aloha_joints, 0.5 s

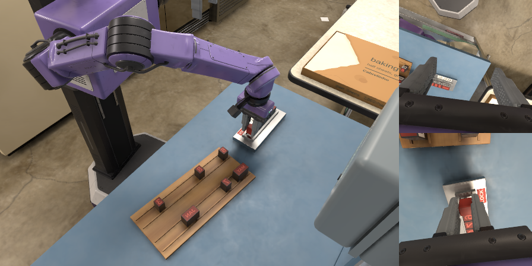R joints 121 -1 41 74 -20 -72 -12, 550 -12 66, 0 0 -100, -98 19 0, 23. L joints 154 55 71 127 0 -121 111, 298 169 310, 0 0 -100, 0 100 0, 94. Torso joints 653. Camera 698 -629 773, -30 57 -76, 88 47 0
[2.679, 0.967, 1.245, 2.219, -0.004, -2.111, 1.930, 1.00, 2.113, -0.023, 0.716, 1.296, -0.344, -1.251, -0.216, 0.24, 0.653]

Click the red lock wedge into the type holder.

[2.679, 0.968, 1.244, 2.219, -0.005, -2.111, 1.930, 1.00, 2.094, -0.039, 0.712, 1.277, -0.348, -1.242, -0.217, 0.00, 0.653]
